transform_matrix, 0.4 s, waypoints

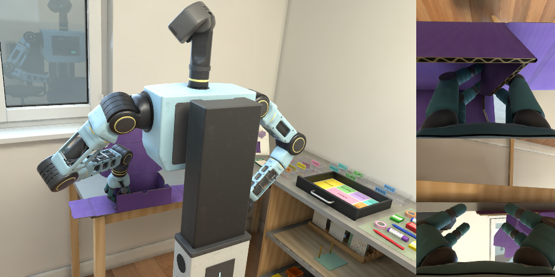R 277 -219 779, 90 18 -40, -21 98 -1, 57, tips 19 -37 119, 19 37 119, -19 36 119, -19 -36 119. L 401 133 801, 25 -2 -97, 7 100 0, 0, tips 18 3 129, 19 -11 129, -19 -6 129, -19 8 129. Base. Camera -884 557 1542, 79 -52 -32, -52 -85 9
right matrix: -0.387 -0.206 0.899 0.277 -0.094 0.979 0.183 -0.219 -0.917 -0.013 -0.398 0.779; gripper: 0.057; thumb: 0.019 -0.037 0.119; index: 0.019 0.037 0.119; middle: -0.019 0.036 0.119; ring: -0.019 -0.036 0.119
left matrix: -0.965 0.067 0.253 0.401 0.065 0.998 -0.015 0.133 -0.254 0.002 -0.967 0.801; gripper: 0.000; thumb: 0.018 0.003 0.129; index: 0.019 -0.011 0.129; middle: -0.019 -0.006 0.129; ring: -0.019 0.008 0.129
base: 0.000 0.000 0.000

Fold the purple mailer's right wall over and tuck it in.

right matrix: -0.210 0.055 0.976 0.312 0.011 0.998 -0.054 -0.227 -0.978 -0.001 -0.211 0.741; gripper: 0.058; thumb: 0.018 -0.037 0.119; middle: -0.019 0.037 0.119; ring: -0.019 -0.037 0.119
left matrix: -0.964 0.064 0.259 0.400 0.063 0.998 -0.015 0.133 -0.259 0.002 -0.966 0.792; thumb: 0.019 -0.005 0.125; index: 0.019 0.000 0.125; middle: -0.019 0.004 0.124; ring: -0.019 -0.003 0.124
